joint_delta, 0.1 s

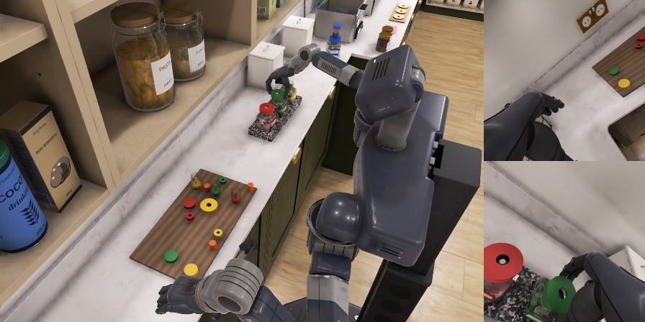R joints 80 84 -79 64 88 -61 -14, 519 -573 133, 0 0 -100, 100 -9 0, 53, tips 15 12 125, 24 80 125, 7 81 125, -10 40 61, -21 39 55. L joints 103 71 -39 110 88 -107 -2, 299 456 259, 0 0 -100, -100 0 0, 96, tips 15 12 123, 21 -106 124, 4 -106 125, -13 -107 122, -28 -104 102. Torso joints 625. Base. Camera 37 760 1047, 32 -66 -68, -90 -44 0

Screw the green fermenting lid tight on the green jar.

R501507473578330499828486t501511499i499493499m500493499r500500498l500500498 L500499499501499501500500 T501 B500500500
